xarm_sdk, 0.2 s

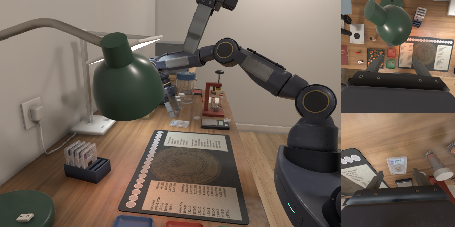R 532 -439 57, -40 6 -92, -14 -99 0, 84. L 448 142 387, 32 4 -95, -1 -100 -5, 84. Camera 430 592 415, 11 -94 -33, -99 -13 3
right.set_servo_cartesian([531.9, -438.9, 57.1, 179.8, 23.8, -8.4])
right.set_gripper_position(648)
left.set_servo_cartesian([447.8, 141.5, 386.6, -177.0, -18.4, -1.5])
left.set_gripper_position(647)

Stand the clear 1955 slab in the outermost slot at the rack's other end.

right.set_servo_cartesian([531.3, -437.9, 49.6, 179.9, 23.8, -8.4])
left.set_servo_cartesian([448.0, 141.5, 386.6, -177.0, -18.4, -1.5])
